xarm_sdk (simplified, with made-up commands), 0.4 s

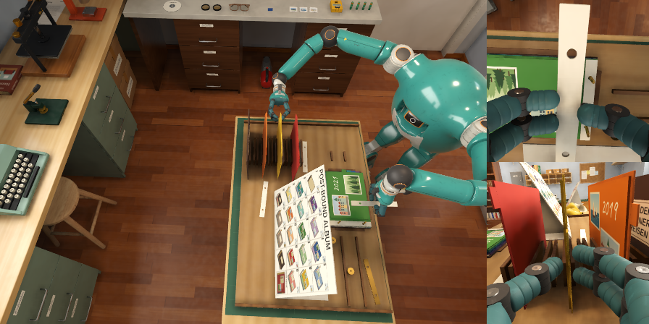R 668 -283 896, 51 86 -1, 86 -51 0, 8, tips 0 -13 145, 12 12 146, -12 12 146. L 575 258 956, -6 3 -100, 50 87 0, 14, tips 0 16 130, 12 -15 130, -12 -15 131. Base. Camera 1189 388 2002, -21 -43 -88, -89 45 0
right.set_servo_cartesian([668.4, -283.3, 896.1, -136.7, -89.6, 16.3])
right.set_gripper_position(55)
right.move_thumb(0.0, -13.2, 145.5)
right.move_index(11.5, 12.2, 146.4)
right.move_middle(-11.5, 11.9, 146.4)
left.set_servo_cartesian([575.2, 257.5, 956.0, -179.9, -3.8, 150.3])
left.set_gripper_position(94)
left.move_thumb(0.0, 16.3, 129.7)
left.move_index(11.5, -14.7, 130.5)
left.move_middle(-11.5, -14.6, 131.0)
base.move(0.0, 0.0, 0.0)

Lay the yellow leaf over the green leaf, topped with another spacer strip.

right.set_servo_cartesian([681.7, -261.1, 893.0, -150.8, -89.6, 30.2])
right.move_thumb(0.0, -13.3, 145.5)
right.move_index(11.5, 12.8, 146.6)
right.move_middle(-11.5, 12.7, 146.6)
left.set_servo_cartesian([575.0, 257.5, 956.2, -179.9, -3.7, 150.3])
left.set_gripper_position(0)
left.move_thumb(0.0, 12.5, 127.7)
left.move_index(11.5, -12.5, 129.4)
left.move_middle(-11.5, -12.1, 130.0)
base.move(-0.1, 0.0, 0.0)
